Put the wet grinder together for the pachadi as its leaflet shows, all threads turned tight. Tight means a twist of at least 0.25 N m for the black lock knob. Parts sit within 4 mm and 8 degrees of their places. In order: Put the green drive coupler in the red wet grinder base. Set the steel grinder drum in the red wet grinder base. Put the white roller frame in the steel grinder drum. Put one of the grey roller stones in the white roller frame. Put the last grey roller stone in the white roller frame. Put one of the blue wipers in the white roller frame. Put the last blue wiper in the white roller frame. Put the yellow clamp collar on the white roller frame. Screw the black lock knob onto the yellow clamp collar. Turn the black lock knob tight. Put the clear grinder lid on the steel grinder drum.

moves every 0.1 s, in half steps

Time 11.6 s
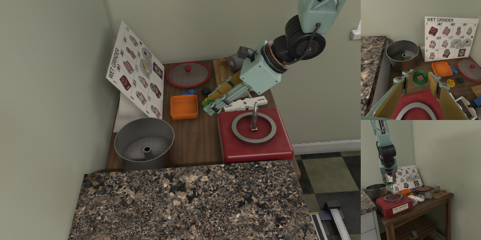C543 R515660438435573521530500595051e589486388

R586444477497518496500
R586444477497518496500
R586446477497518494500
R584454477497518494500
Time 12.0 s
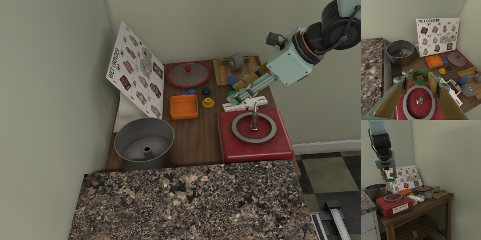C543 R533648433439574529543500590051e600472378

R578470478497518494500
R556508485499512496500
R529538494500504498500
R510536500
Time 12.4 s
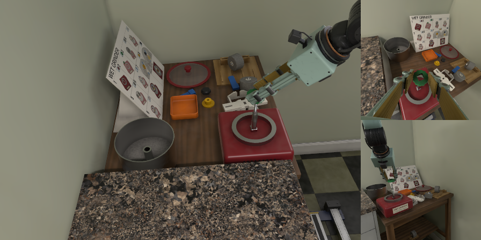C543 R545648430443575533551500586051e605470377

R504512499
hold
hold
hold
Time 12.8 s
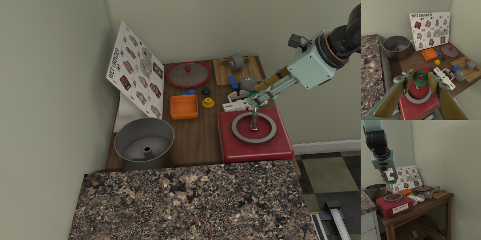C543 R546650430444576533551500586051e604471378

hold
R500514500498500498500
R502528500496500499500
R500540500
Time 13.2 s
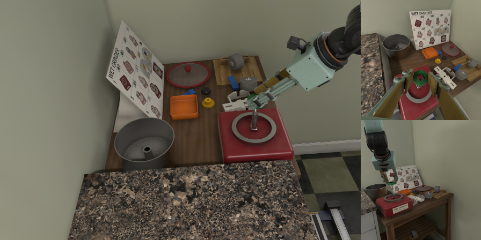C543 R546653430444577532551501586051e604472380

R500546500
R500550500
R500550500
R502548500
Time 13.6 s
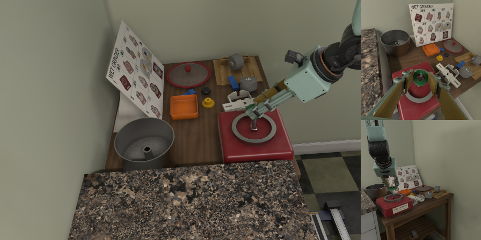C543 R546663430444577531550501586051e600481389

R500548500
R500548500
R500548500
R502546500
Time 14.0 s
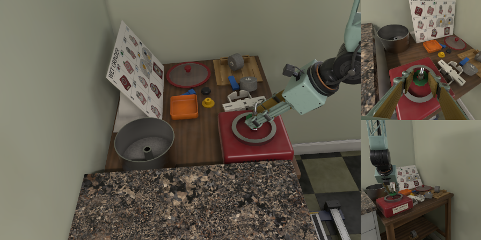C543 R546674430444577531550501586051e596491396

R500538500
R500526500
R500518500
R500514498
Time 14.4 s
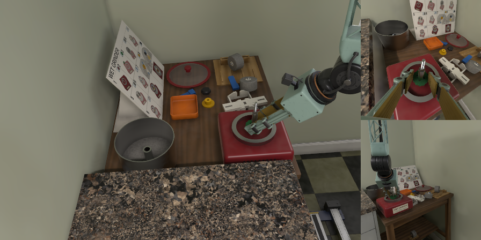C543 R546680430444577532551501586051e594497401

R500514500
hold
hold
R500502500
hold
